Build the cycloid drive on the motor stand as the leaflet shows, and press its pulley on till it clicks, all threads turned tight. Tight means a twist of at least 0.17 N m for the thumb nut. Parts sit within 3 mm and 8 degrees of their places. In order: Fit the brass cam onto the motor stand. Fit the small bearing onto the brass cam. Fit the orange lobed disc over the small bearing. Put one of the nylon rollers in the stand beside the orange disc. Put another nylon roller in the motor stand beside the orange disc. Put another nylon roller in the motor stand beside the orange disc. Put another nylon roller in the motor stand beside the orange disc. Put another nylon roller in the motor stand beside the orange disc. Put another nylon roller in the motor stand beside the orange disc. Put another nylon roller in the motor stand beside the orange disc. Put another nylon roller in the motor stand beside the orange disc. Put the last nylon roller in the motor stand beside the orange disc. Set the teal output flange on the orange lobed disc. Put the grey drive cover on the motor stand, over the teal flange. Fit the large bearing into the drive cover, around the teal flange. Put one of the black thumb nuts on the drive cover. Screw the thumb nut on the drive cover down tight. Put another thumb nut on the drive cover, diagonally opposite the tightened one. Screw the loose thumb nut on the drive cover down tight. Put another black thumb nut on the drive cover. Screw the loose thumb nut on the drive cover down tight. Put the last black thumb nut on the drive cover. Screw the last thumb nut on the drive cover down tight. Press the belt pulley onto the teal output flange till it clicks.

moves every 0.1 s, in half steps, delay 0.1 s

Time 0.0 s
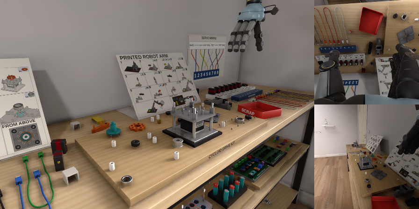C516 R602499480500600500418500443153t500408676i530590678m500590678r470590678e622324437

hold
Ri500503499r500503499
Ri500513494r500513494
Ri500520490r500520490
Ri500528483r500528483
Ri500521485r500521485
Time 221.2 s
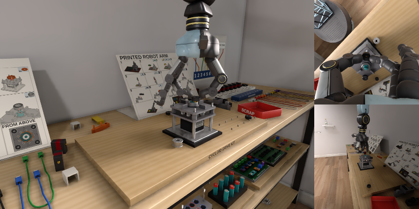C516 R524533381500600491400501508017t500478658i530595676m500518660r470595676e548350386

R502508499
hold
hold
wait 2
R498502501501500502500
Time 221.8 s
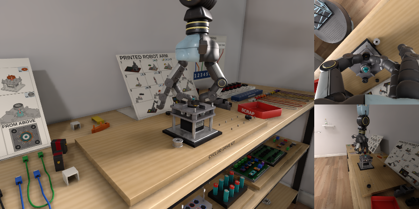C516 R524535381500600491400500508017t500478658i530595676m500518660r470595676e547352386

R496504502
R496508502
R499510503
R501514502
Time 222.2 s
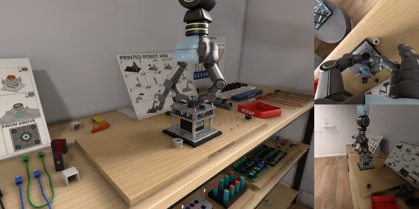C516 R523536381499600492400500508017t500478658i530595676m500518660r470595676e546353386

R500512500
R500508500
hold
hold
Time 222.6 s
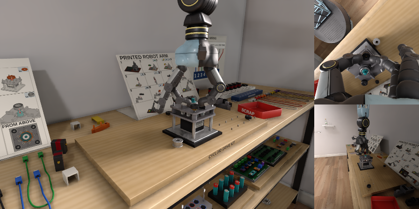C516 R524538382499600492400500508017t500478658i530595676m500518660r470595676e545355387

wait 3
R497500499
hold
hold
R498506501
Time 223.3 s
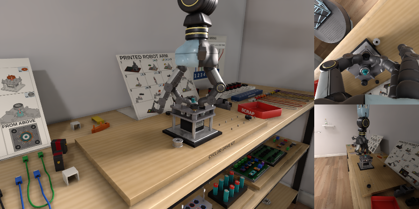C516 R524538382499600492400500508017t500478658i530595676m500518660r470595676e545356387

R498510501
hold
hold
hold
Rt500505498m500493497
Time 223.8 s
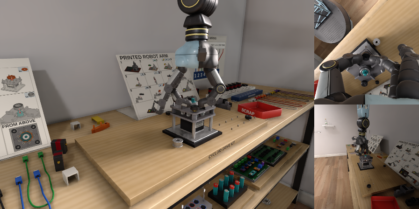C516 R524539381499600492400500508016t500477658i530595676m500517660r470595676e545356387

Rt500501500m500499500
Rt500499500m500501500
hold
Rt500499500m500502500
Rt500498500m500502500
R500502500t500495500m500504500
hold
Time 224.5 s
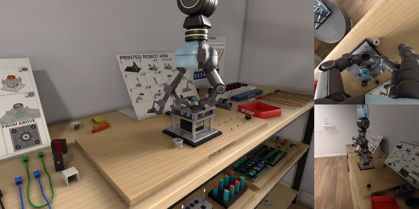C516 R523539382499600492400500508020t500476658i530595676m500519660r470595676e545356387

hold
Rt500501500i500514492m500502500r500514492
Rt500502500i500520488r500519489
Ri500520487r500520488
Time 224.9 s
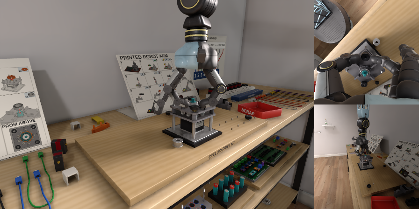C516 R523539382499600492400500508026t500473658i530602673m500522660r470602673e545357387

Rt500502500i500515489r500517488
Ri500511492r500511491
Rr500507494
Ri500504497r500504497
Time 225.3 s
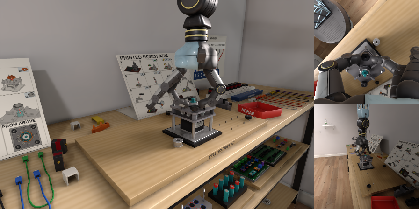C516 R523539382499600492400500508025t500475658i530622659m500523660r470622659e545357387

R500502500502500499500
R502504499506500499500
R502506499509500500500
R502508499509500500500
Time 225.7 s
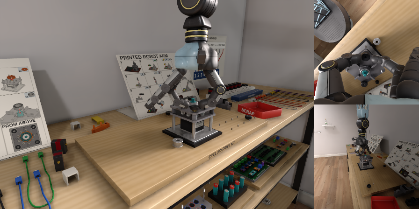C516 R523540382499600494400500508025t500475658i530624657m500523660r470625657e544357385

R503508501509500500500
R502506499508500498500
R501504484
R501502472
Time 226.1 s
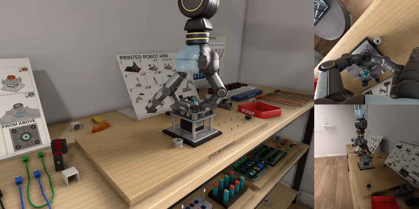C516 R524541381500600499400500508025t500475658i530624657m500523660r470625657e541358377

R513500477
R524498494
R520500521
R503500541
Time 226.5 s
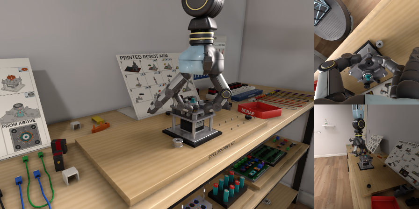C516 R526541378500600500400500508028t500475658i530624657m500526661r470625657e541358374

R483502541
R467500519m500494498
R467500484m500497499
R479500459m500499500
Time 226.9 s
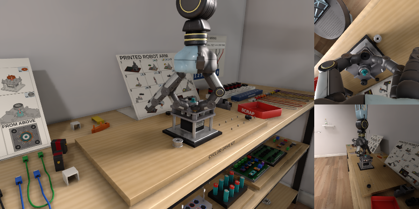C516 R523541384501600499400501508027t500473659i530624657m500523660r470625657e541358377

R509500461
R536500483t500506498m500501500
R538500516
R514498540t500501499
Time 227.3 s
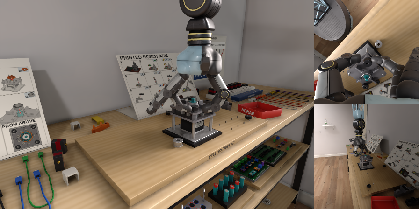C516 R526542378500600500400500508027t500474658i530624657m500524660r470625657e540358373

R483500541m500497499
R467502519m500494498
R467500484
R479498459t500501500m500499500
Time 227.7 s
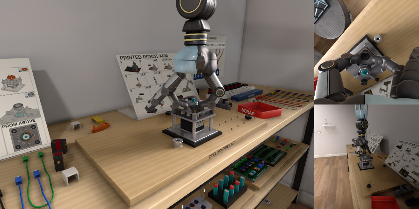C516 R523542384501600499400501508027t500473658i530624657m500523660r470625657e541358377

R509498461
R536500483t500506499
R537500519
R512498541t500501500
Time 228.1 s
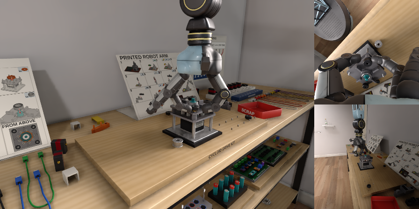C516 R526541378500600500400500508027t500475658i530624657m500524660r470625657e541358373

R482500539
R466502518m500494498
R467500484
R480500461m500499500
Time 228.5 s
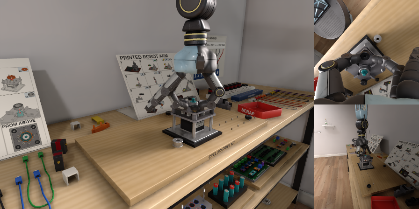C516 R523541384501600499400501508027t500473659i530624657m500523660r470625657e541358377

R509500461
R535500481t500506498
R538500516t500505498
R514498540t500502499
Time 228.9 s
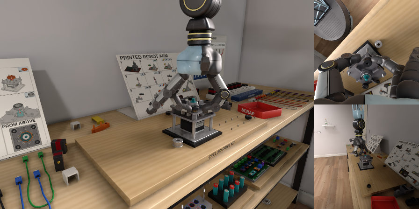C516 R526541378500600500400500508026t500474658i530624657m500524661r470625657e540358373

R483500541t500500499
R466502518t500499500
R467500484m500497498
R480498461m500499499
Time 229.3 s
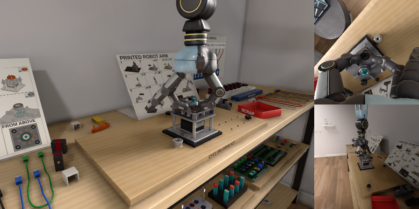C516 R523542384501600499400501508027t500473658i530624657m500523660r470625657e541358377

R509500461t500504500
R535500481t500506499
R536500517
R512498541t500501499
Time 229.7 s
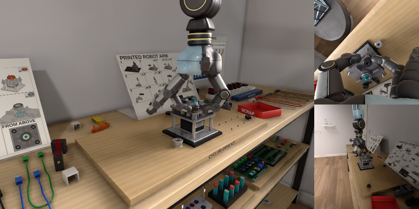C516 R526541378500600500400500508026t500474658i530624657m500524660r470625657e540358374

R483500541
R466502518
R467500484m500497499
R480500461m500499500
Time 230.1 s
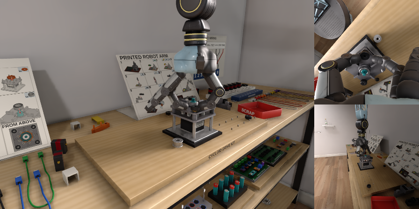C516 R523541384501600499400501508027t500473658i530624657m500523660r470625657e541358377

R509500461
R535500481t500506499
R538498516t500505499
R514498540t500502500
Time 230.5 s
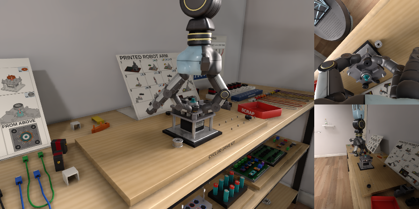C516 R526542378500600500400500508026t500474658i530624657m500524660r470625657e540358374

R483500541
R466502518t500499500m500494498
R467500484
R479500459m500499500
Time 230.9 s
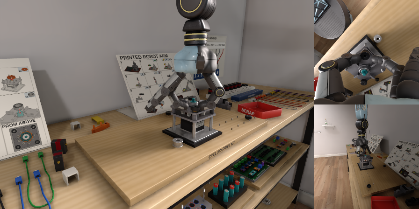C516 R523541384501600499400501508027t500473659i530624657m500523660r470625657e541358377

R509500461t500504499
R535500481t500506498m500501500
R538498516
R512498541t500501500
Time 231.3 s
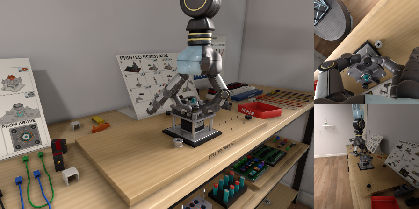C516 R526541378500600500400500508026t500474658i530624657m500524660r470625657e541358374

R483500541m500497499
R466502518m500494498
R467500484e489506463
R480500461m500499500e489502449
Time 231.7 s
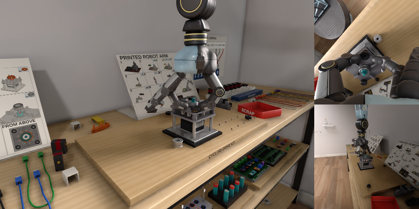C516 R523541384501600499400501508028t500473659i530624657m500523660r470625657e541358377

R508500460t500504498e496496471
R536500483t500506497e505494504
R537500519e509494529
R514498540t500501500e508500537
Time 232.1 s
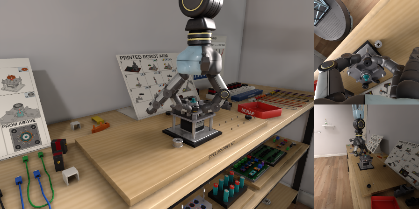C516 R526541378500600500400500508027t500475657i530624657m500524661r470625657e540358373

R482500539e501504520
R466502518m500494498e495506496
R467500484e491506471
R475498461m500499500e491502457
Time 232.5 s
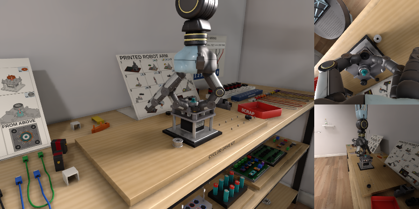C516 R523541384501600499400501508027t500473658i530624657m500523660r470625657e541358376

R481500463e493500465
Rt500506498e496502479
Rt500507498
Rt500507498
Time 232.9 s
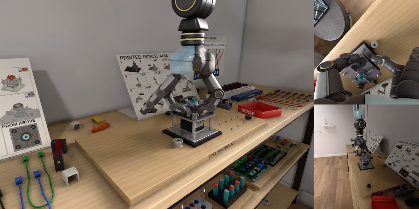C516 R520542378501600499400501508029t500471659i530624657m500523660r470625657e540359370

R497498504501500502500t500508498
Rt500508497
hold
hold
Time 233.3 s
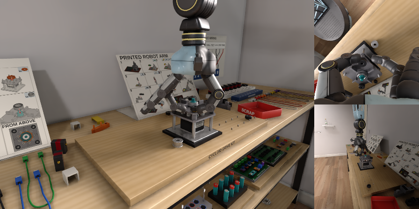C516 R521542377500600500400500509026t500473659i530624657m500523660r470625657e540359370

R522498502t500507497
R543498505
R539498523t500505497
R511500539t500498500
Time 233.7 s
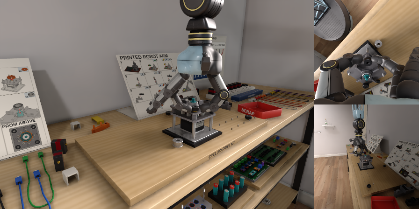C516 R526541378500600500400500509022t500479656i530624657m500524661r470625657e541358373

R484500538t500496501
R466502518m500494498
R467500484t500497501
R479500459t500499501m500499499
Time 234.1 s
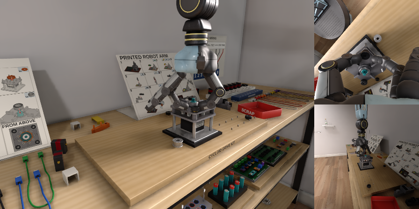C516 R523541384500600500400500509026t500474658i530624657m500523660r470625657e541358376

R509500461t500503500m500501500
R535502481t500505499m500501500
R537500519
R512498541
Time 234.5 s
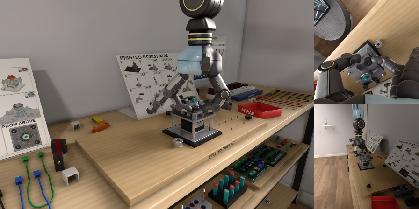C516 R526542378500600500400500508027t500474658i530624657m500524660r470625657e541358373

R482500539
R465502516m500494498
R466500482
R480498461t500501500m500499500
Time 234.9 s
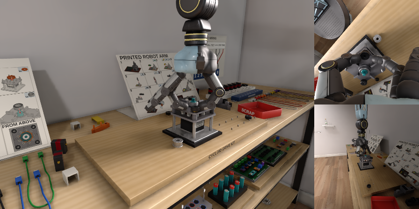C516 R523541383500600500400500508027t500473658i530624657m500523660r470625657e541358376

R509500461
R536502483t500506498
R537500519
R513498543t500501499
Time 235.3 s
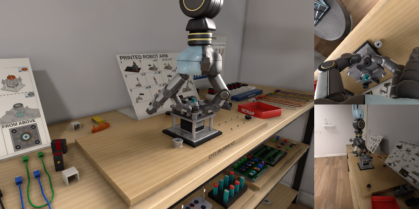C516 R526542378500600500400500508027t500474658i530624657m500524661r470625657e540358373

R482500539
R465502516
R466500482
R481498460t500501500
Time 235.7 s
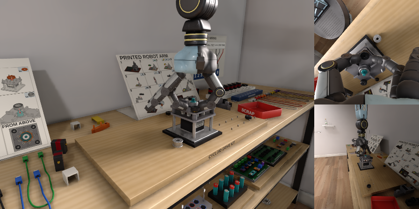C516 R522542383500600500400500508028t500473658i530624657m500523660r470625657e541358376

R509500461
R536500483t500506499
R537500519
R515498542t500501500
